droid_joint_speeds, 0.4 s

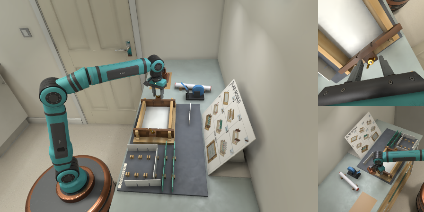R joints -13 9 86 0 86 -35, 732 153 99, 0 0 -100, -74 67 0, 46. Camera 593 -861 845, 10 77 -63, 98 -19 -7

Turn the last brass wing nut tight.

[0.00, 0.01, -0.01, 0.01, 0.01, -2.11, 0.59]
